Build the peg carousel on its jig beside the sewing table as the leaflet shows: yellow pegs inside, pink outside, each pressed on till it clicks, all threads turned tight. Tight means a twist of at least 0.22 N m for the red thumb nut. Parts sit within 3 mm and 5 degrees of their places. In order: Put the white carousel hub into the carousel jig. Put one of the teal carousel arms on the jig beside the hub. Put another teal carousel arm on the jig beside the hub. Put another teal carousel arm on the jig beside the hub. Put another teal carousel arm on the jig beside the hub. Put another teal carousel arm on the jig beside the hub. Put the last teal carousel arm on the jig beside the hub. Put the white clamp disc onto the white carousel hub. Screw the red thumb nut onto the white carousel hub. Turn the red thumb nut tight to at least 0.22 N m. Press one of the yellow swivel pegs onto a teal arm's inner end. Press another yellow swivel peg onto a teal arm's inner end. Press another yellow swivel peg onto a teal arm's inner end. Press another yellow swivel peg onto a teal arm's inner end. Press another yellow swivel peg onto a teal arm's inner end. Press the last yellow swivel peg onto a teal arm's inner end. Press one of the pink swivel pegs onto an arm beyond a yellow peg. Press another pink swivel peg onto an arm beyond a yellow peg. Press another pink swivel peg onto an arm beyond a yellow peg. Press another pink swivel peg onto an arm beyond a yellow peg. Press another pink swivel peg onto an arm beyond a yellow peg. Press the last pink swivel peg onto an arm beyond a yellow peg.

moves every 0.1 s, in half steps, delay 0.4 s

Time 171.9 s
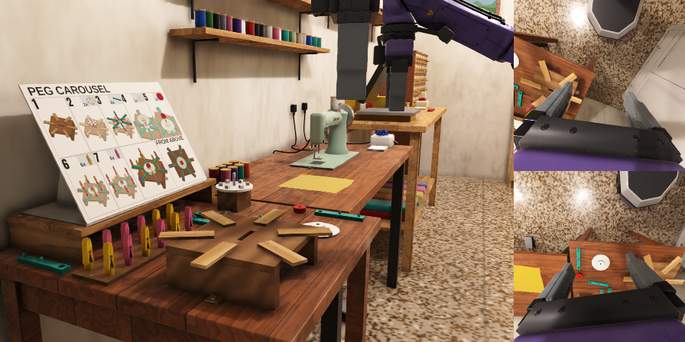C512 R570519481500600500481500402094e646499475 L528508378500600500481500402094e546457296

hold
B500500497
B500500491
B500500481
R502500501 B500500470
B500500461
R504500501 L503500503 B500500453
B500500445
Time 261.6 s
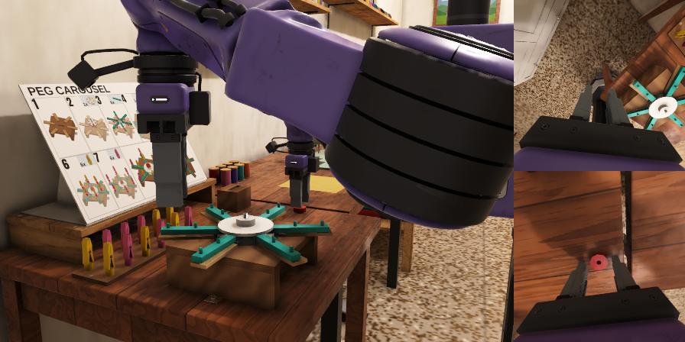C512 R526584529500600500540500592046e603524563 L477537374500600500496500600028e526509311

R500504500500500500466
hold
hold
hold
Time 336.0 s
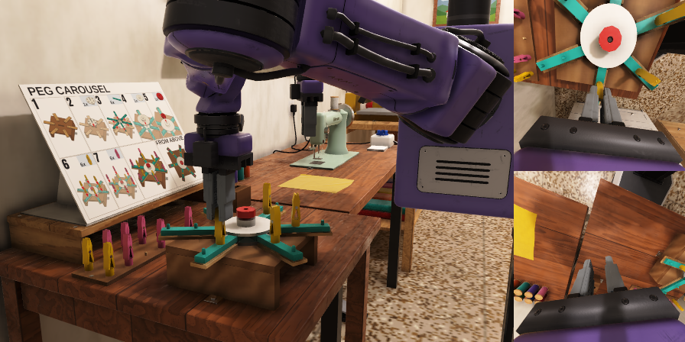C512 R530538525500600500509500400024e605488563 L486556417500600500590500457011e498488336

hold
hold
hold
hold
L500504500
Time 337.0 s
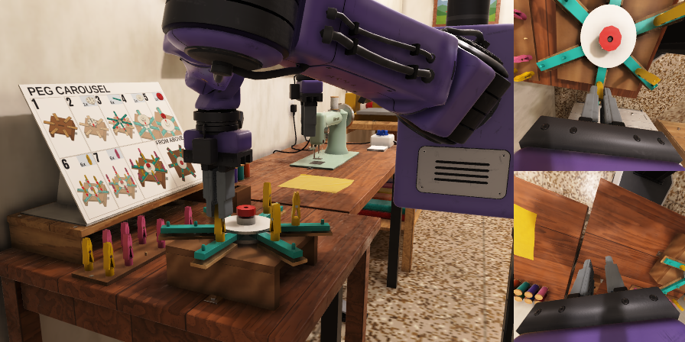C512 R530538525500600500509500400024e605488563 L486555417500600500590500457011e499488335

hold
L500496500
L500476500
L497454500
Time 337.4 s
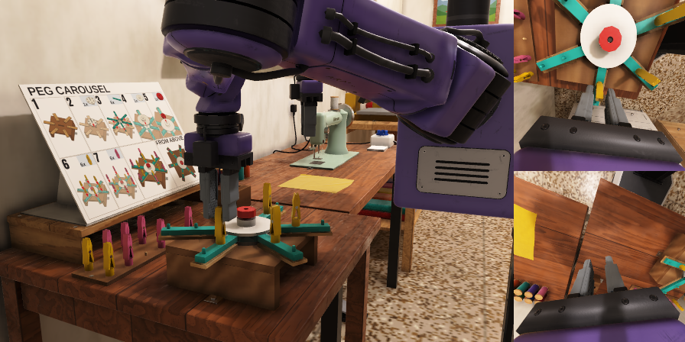C512 R530538525500600500509500400024e605488563 L486556418500600500590500457024e498488336

L483442504
L464444508
L430462516
L402482524
L383506531
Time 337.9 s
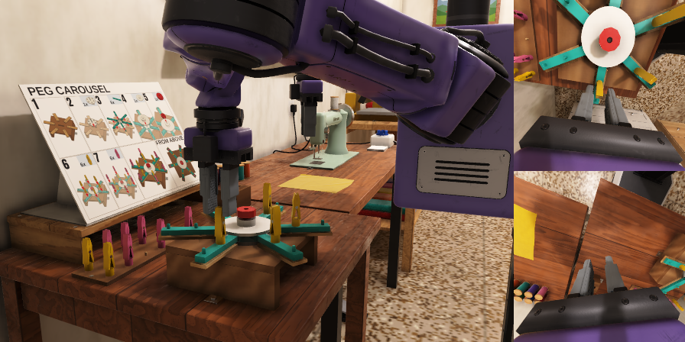C512 R530538525500600500509500400024e605488563 L486554418500600500590500457024e499487335

L377528531
L377548531e459518565
L382562530
L391572528
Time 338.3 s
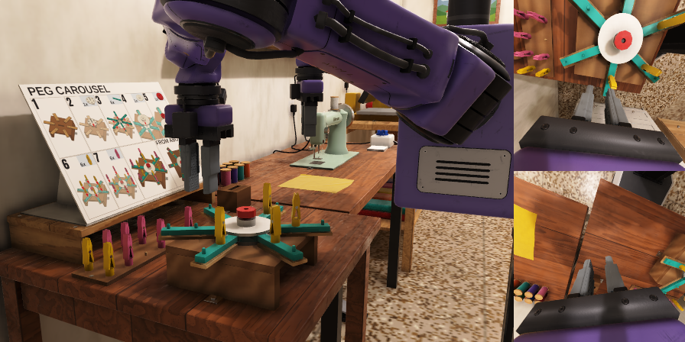C512 R530538524500600500509500400024e605488563 L476546420500600500590500457024e498484339

L401574526
L415572522
L429566518
L444556513
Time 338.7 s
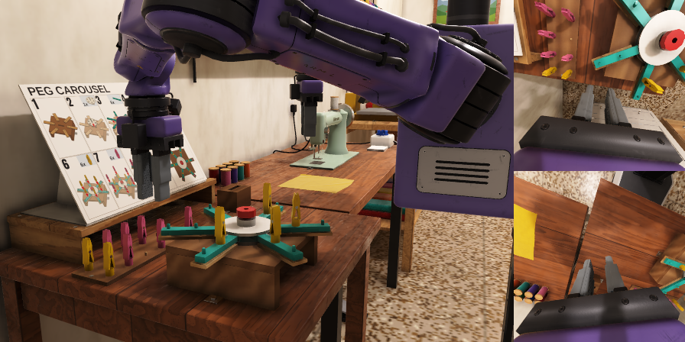C512 R530538525500600500509500400024e605489563 L456552426501600500590499457024e491485351

L461546508
L478532504
L490516502
hold
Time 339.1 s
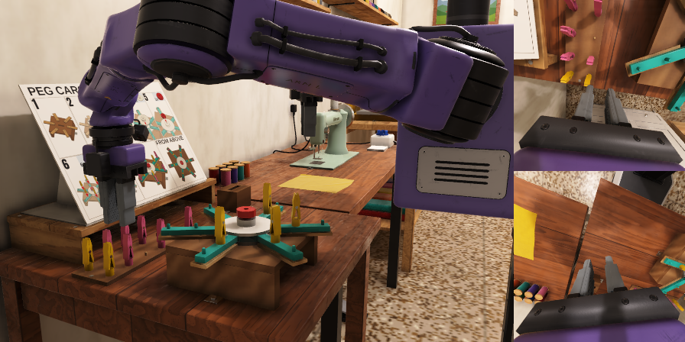C512 R530538525500600500509500400024e605489563 L441564430501600500590499457024e486491362

hold
hold
L500516500500502500500
L500532500500502503500
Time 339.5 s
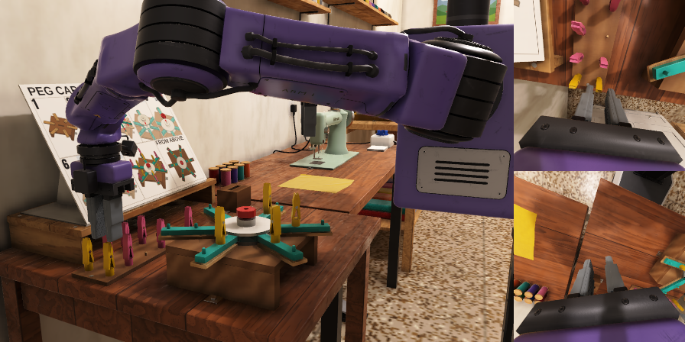C512 R530538525500600500509500400024e605489563 L436570431501600500590499457024e484495366

L500538500
L500534500
L500522500
L500512500500502500476
L500506500
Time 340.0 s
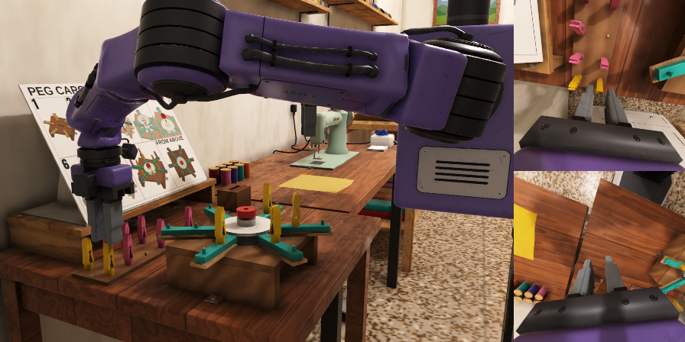C512 R530538525500600500509500400024e605489563 L435572431500600500590500456024e484495366

L500504500
L500504500500500500500
hold
L500496500
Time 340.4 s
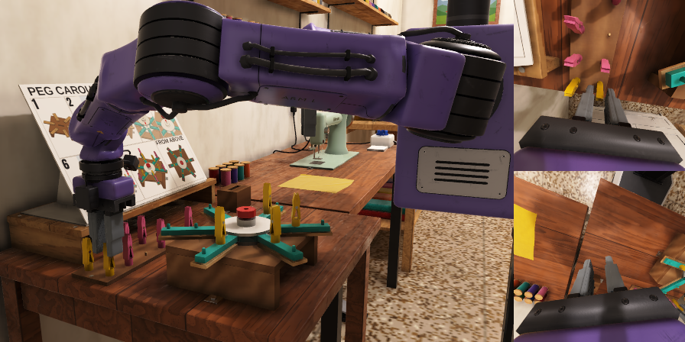C512 R530538525500600500509500400024e605489563 L435576431499600500590501456012e484497366

L500484500
L500464500
L503444500500498500500
L513430506500484500500
L526426512500470500500
L538428520500460500500
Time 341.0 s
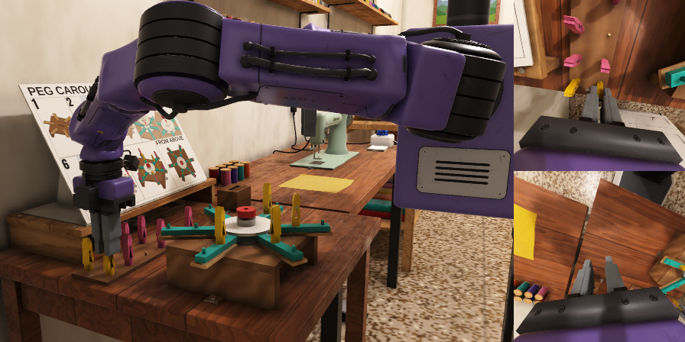C512 R530538525500600500509500400024e605489563 L435576431499600500590501456011e484497366

L547432525500456500500
L557440529501454498500
L566450534501452498500
L574462537500452497500
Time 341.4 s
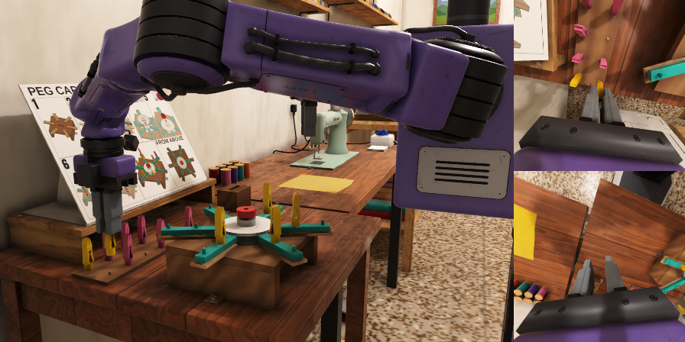C512 R530538525500600500509500400024e605489563 L437566432499600500593501462011e485492365

L577472540498454499500
L578482541498454499500
L578488541500454500500
L580494543500452500500
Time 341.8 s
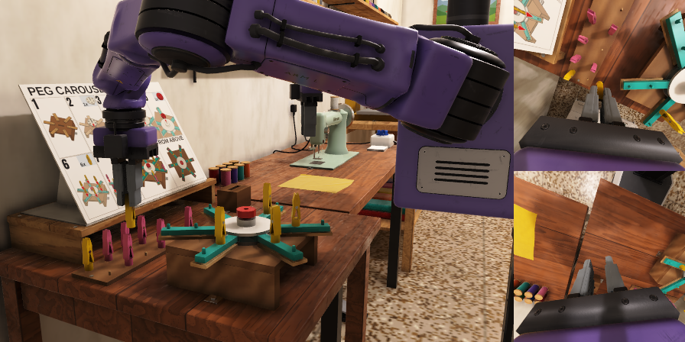C512 R530538525500600500509500400024e605489563 L446555436499600500599501489011e486487363

L581498541501452498500
L579500540501454498500e494506519
L575502539501456498500
L568504535500460500500
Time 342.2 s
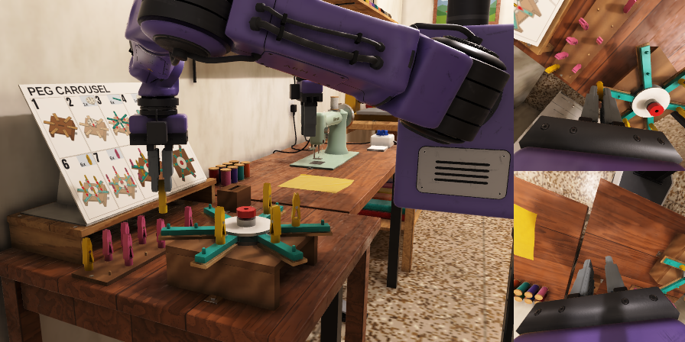C512 R530538525500600500509500400024e605489563 L459551443499600499599501516011e487484365

L559506530500466500500
L547508525500476500500
L535510517500486500500
L521508510
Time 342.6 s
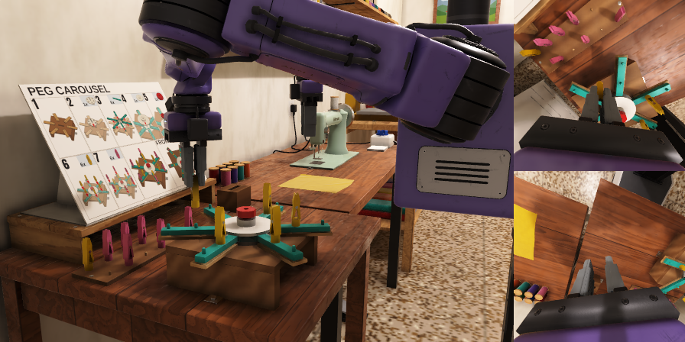C512 R530538525500600500509500400024e605488563 L473551450500600500591500542011e486485368

hold
hold
hold
L502506501
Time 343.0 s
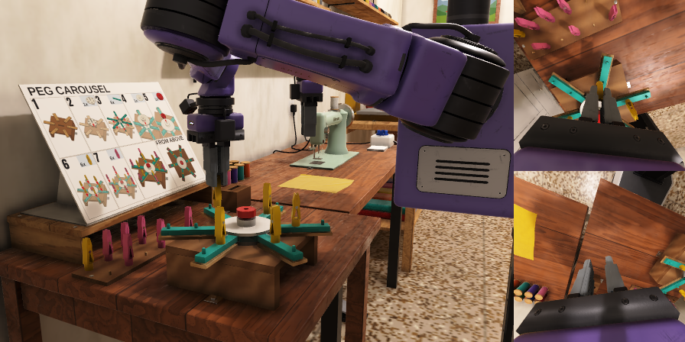C512 R530538525500600500509500400024e605488563 L482552455499600500583501556011e485485372

L503510503
L503514503
L502514501
L500516500
L500518500
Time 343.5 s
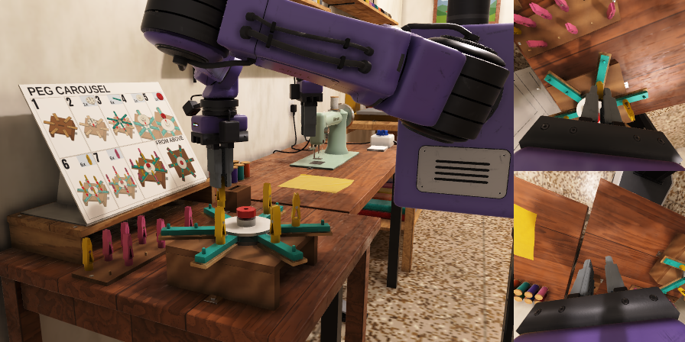C512 R530538525500600500509500400024e605488563 L483553455499600500582501557011e485486372

L500520500
L500522500
hold
L500514500
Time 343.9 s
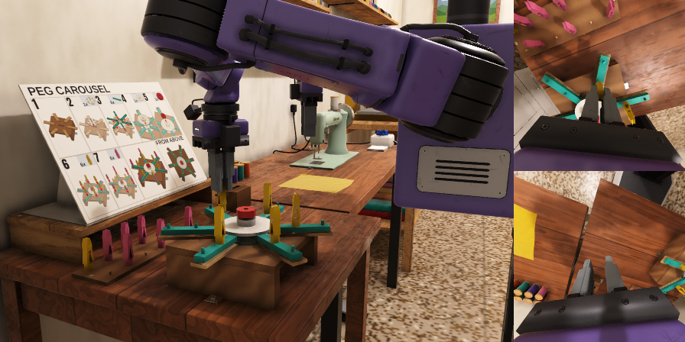C512 R530538525500600500509500400024e605488563 L483555455499600499582501557011e485486373

L500500500
L500492500
L500490500
hold
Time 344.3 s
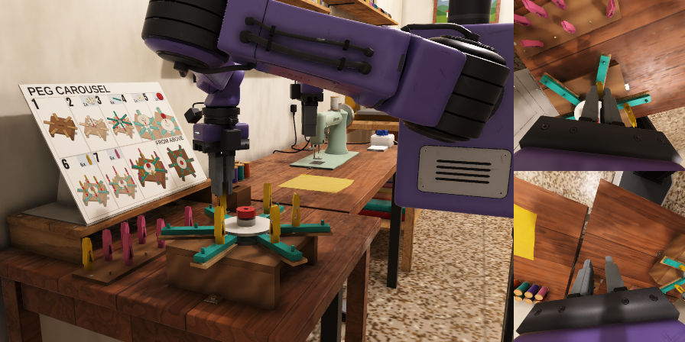C512 R530538524500600500509500400024e605488563 L483557456499600500582501557011e485487373

L501492498
hold
hold
hold
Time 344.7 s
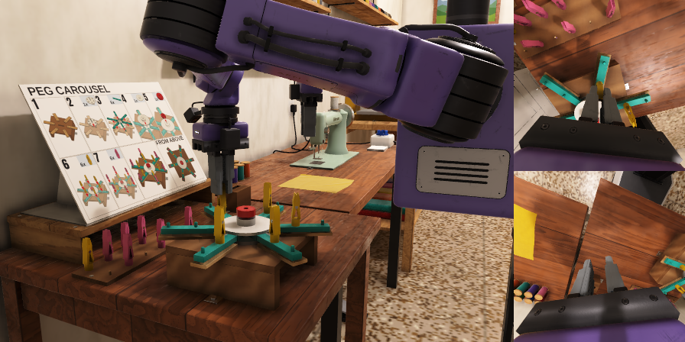C512 R530538525500600500509500400024e605488563 L483556456499600499582501557011e485487373

L498504499
L497508500
L497508500
L497506500500500500513
hold
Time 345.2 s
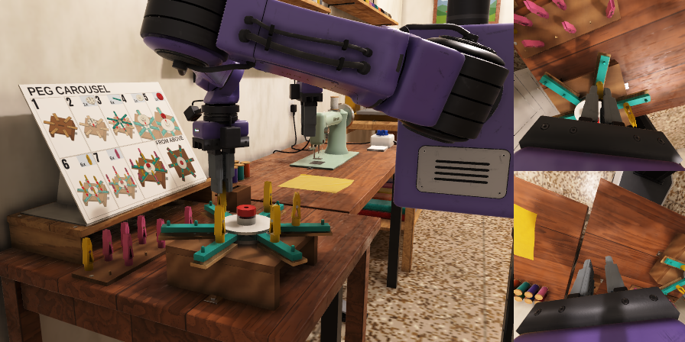C512 R530538525500600500509500400024e605488563 L483555455499600500582501557011e485487373

hold
hold
L500496500
L500474500
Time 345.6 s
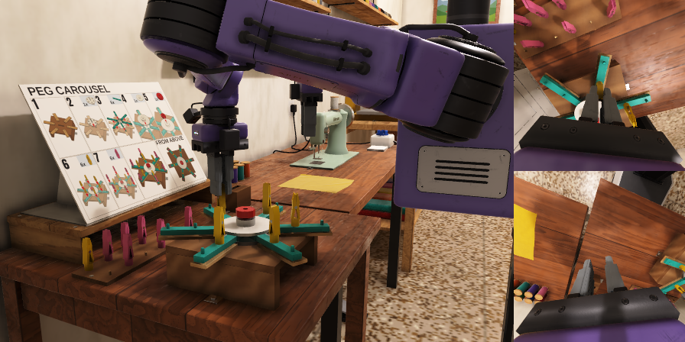C512 R530538525500600500509500400024e605488563 L483556455499600499582501557016e485487373

L498452499500502500500
L484442494500512500500
L465446488500522500500
L440462480500534500500
L420478473500540500500
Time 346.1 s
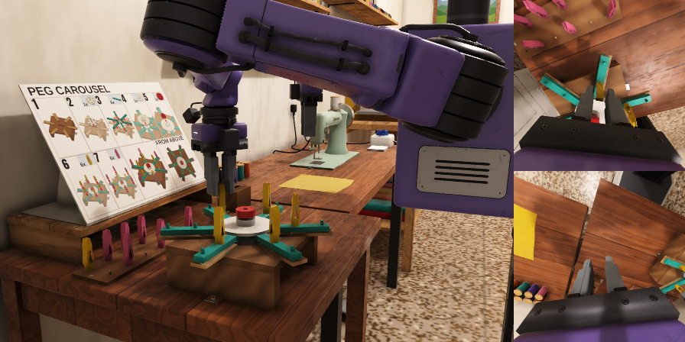C512 R530538525500600500509500400024e605488563 L482556455499600500582501557024e485487373

L408494468500544500500
L404504467500546500500
L404516467500546500500
L404524467500546500500
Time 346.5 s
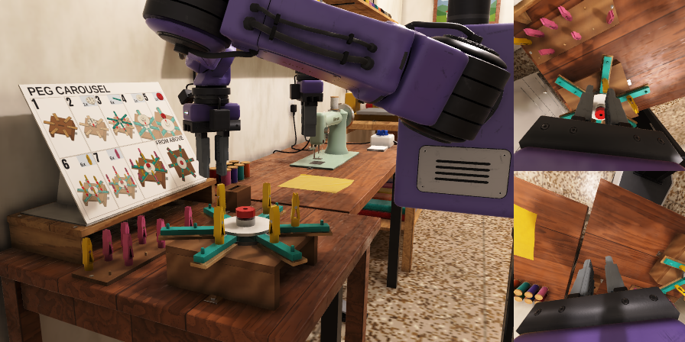C512 R530538525500600500509500400024e605488563 L478547454499600500588501548024e486483371

L407534467500546500500
L408540468500546500500
L411548471500546500500
L416552472502546501500
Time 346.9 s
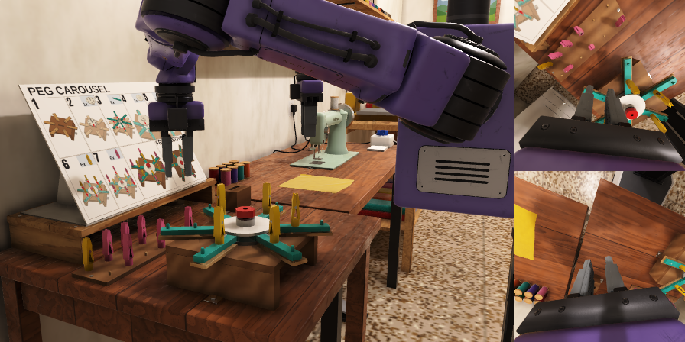C512 R530538525500600500509500400024e605488563 L462547449500600500597500523024e486483369

L417556473502546501500
L420556473500546503500
L424556474500544503500
L435554478500540503500
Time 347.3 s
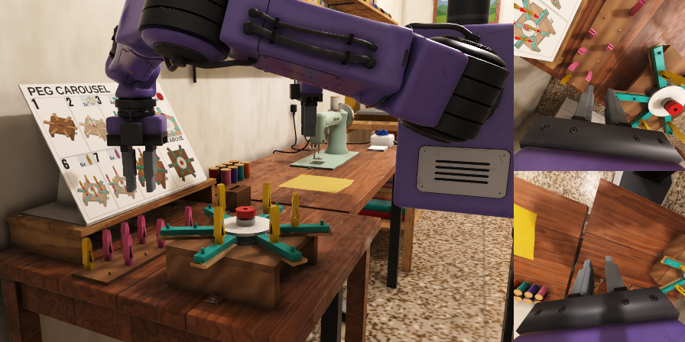C512 R530538525500600500509500400024e605488563 L446553443500600500600500496024e485487370

L449548482500530500500
L462540489500520500500
L478526494
hold
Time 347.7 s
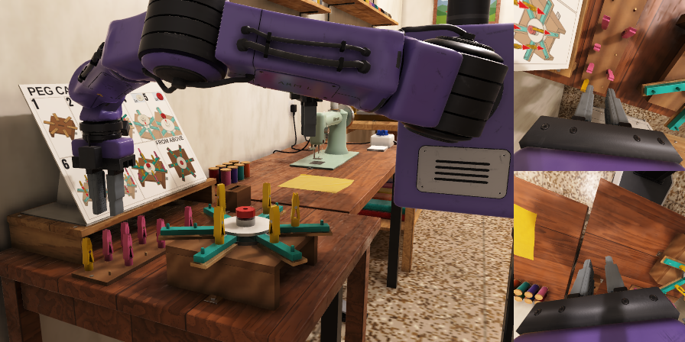C512 R530538525500600500509500400024e605488563 L432562439500600500595500470024e484492374

hold
L500500500
hold
hold
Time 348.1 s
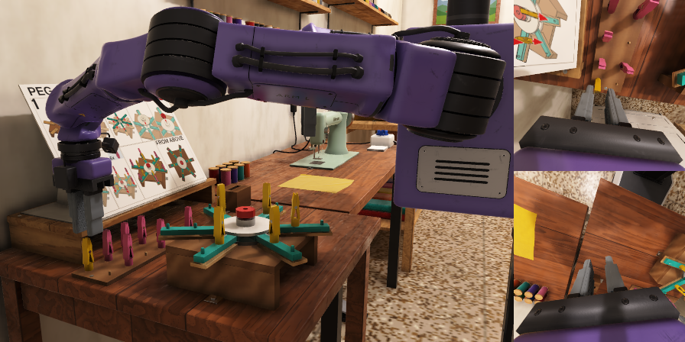C512 R530538525500600500509500400024e605488563 L425570436501600500590499457024e483497378

L498516499
L498528499
L498536499
L497532500499500502500
L497522500
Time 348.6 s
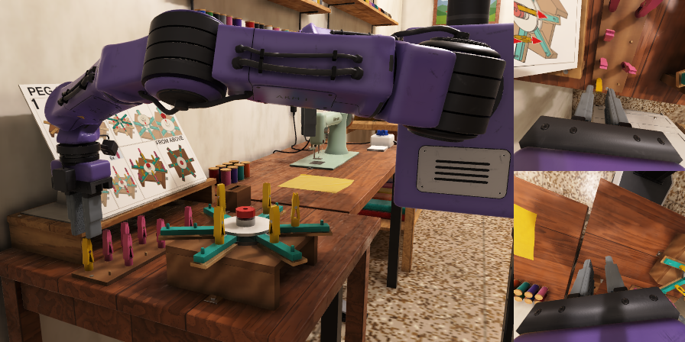C512 R530538525500600500509500400024e605488563 L425570436500600500590500456024e483498378

L500512500500500503476
hold
L501502498
hold
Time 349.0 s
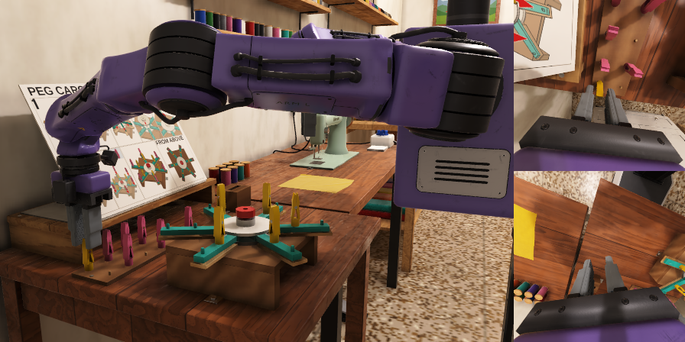C512 R530538525500600500509500400024e605488563 L424576436500600500590500456024e482500379

hold
L498494499
L498482499
L500462500
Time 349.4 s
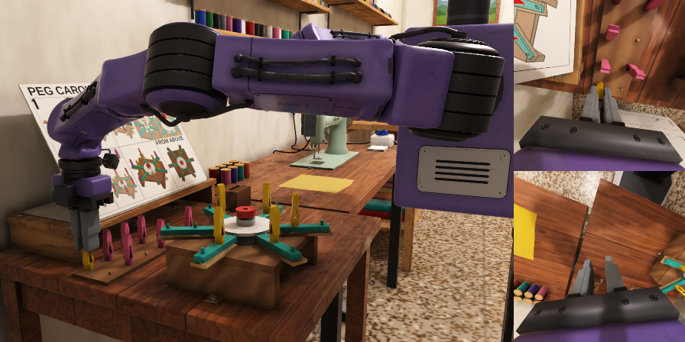C512 R530538525500600500509500400024e605488563 L424577436499600500590501456011e482501379

L503444500500502500500
L513432501498514499500
L526428501498528499500
L537430500498540499500
L548434499500544500500
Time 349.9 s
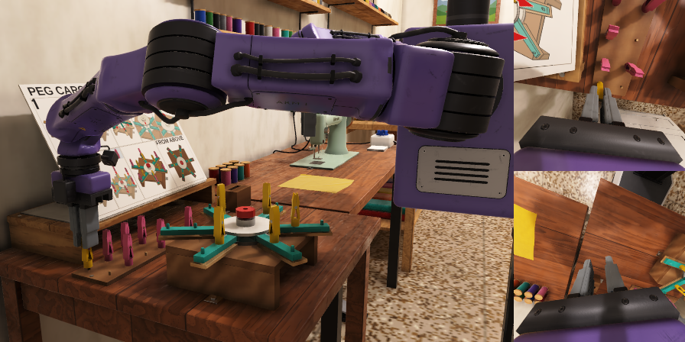C512 R530538525500600500509500400024e605488563 L424574436499600500590501456011e482500378

L557442499501546498500
L568450498500546497500
L575462499500546497500
L579472500498546499500
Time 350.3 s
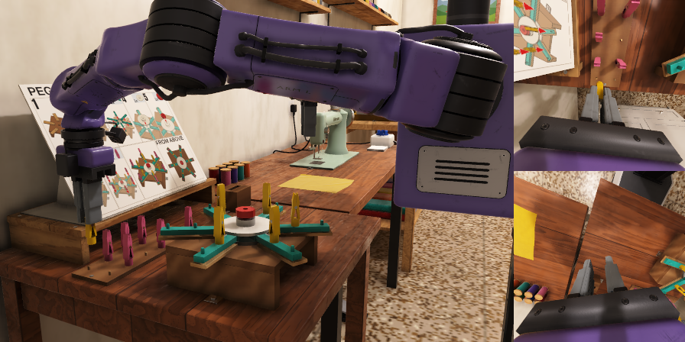C512 R530538525500600500509500400024e605488563 L427563436499600500584501445011e483493375

L582482500498546499500
L584488498498546499500
L586492498498546499500
L586496498498546499500
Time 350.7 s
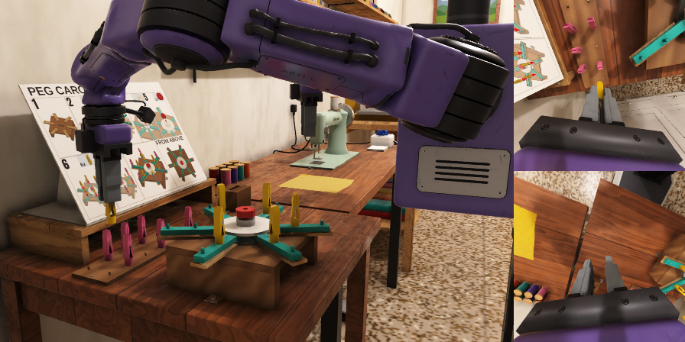C512 R530538525500600500509500400024e605488563 L438554436499600500566501425011e486486367

L584500498500546497500
L581504498500544497500
L574506500500540497500e506504478
L564506500500534500500
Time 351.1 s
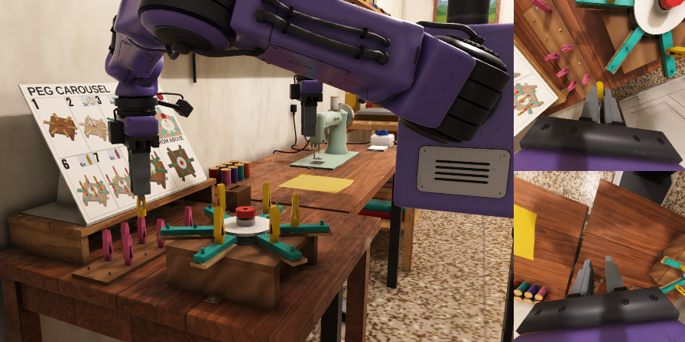C512 R530538525500600500509500400024e605488563 L450551436499600500546501411011e488483361

L551508499500524500500
L538510499500516500500
L524508500
hold
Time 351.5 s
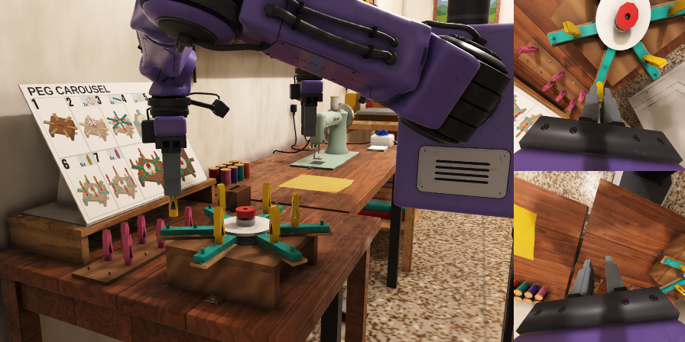C512 R530538525500600500509500400024e605488563 L465551436499600500519500402011e490482356

hold
hold
L500506500500502500500
L500512503
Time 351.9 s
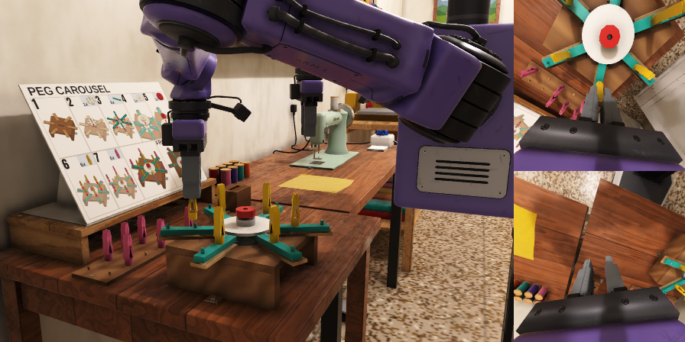C512 R530538525500600500509500400024e605488563 L473552436499600500507500400011e490483355

L500516503501502498500
L499516502
L500518500
L500520500500500500500
L500520500
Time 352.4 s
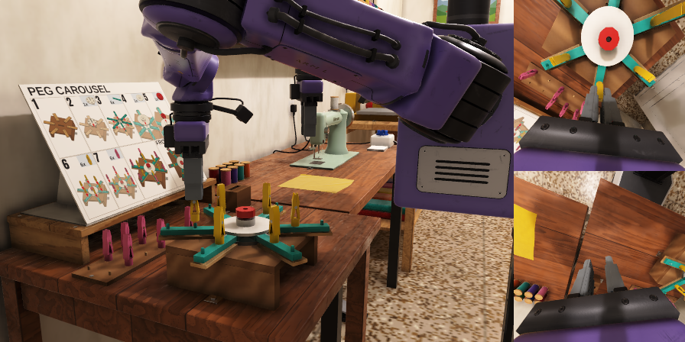C512 R530538525500600500509500400024e605488563 L473553436499600500506500400011e490483355

L500522500
hold
L498512499
L500502500
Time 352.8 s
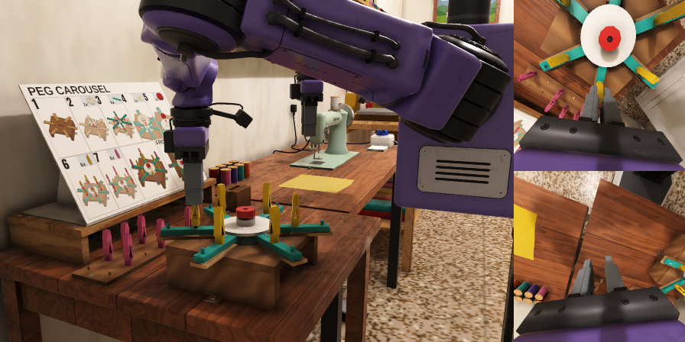C512 R530538524500600500509500400024e605488563 L473555436500600501506501400011e489484355

L500492500
L500490500
hold
hold
